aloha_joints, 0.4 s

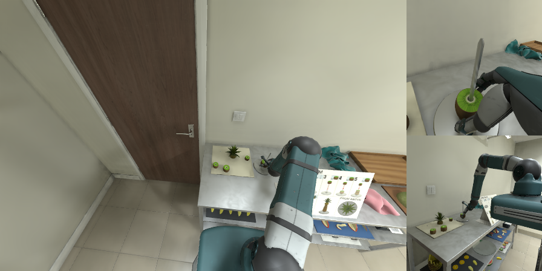R joints 24 66 98 -31 46, 647 -221 56, 46 27 -85, 52 -86 0, 69, tips 15 5 125, 24 88 125, 7 88 126. Torso joints 843. Base. Camera 21 182 919, 71 8 -70, 11 -99 0
[0.415, 1.145, 1.703, -0.534, 0.805, 0.71, 0.015, 0.005, 0.125, 0.024, 0.088, 0.125, 0.007, 0.088, 0.126, 0.843, 0.000, 0.000, 0.000]

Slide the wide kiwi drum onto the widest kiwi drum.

[0.430, 0.981, 1.853, -0.519, 0.801, 0.72, 0.015, 0.005, 0.125, 0.024, 0.088, 0.125, 0.007, 0.089, 0.126, 0.843, 0.000, 0.000, 0.000]
